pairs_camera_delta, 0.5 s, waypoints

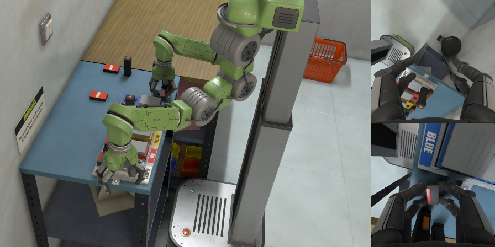R -99 -124 1929, -9 74 67, -98 5 -18, 17, tips 18 -17 146, 18 17 146, -18 17 146, -18 -17 146. L -192 174 1368, -9 74 67, -88 26 -39, 76, tips 18 46 146, 18 -46 147, -18 -46 147, -18 46 147. Base. Camera 1226, 9 -74 -67

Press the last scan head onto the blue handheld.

R: position x=-2 y=-21 z=-22 rotation rx=+0.5 ry=-3.8 rz=-3.5 grip=-15 thumb thumb_x=+0 thumb_y=+20 thumb_z=-9 index index_x=+0 index_y=-29 index_z=-15 middle middle_x=+0 middle_y=-30 middle_z=-15 ring ring_x=+0 ring_y=+31 ring_z=-16 | L: position x=+0 y=+0 z=+0 grip=+1 thumb thumb_x=+0 thumb_y=+1 thumb_z=+0 index index_x=+0 index_y=-1 index_z=+0 middle middle_x=+0 middle_y=-1 middle_z=+0 ring ring_x=+0 ring_y=+0 ring_z=+0 | base forward=+0 left=+0 turn_left=+0.0
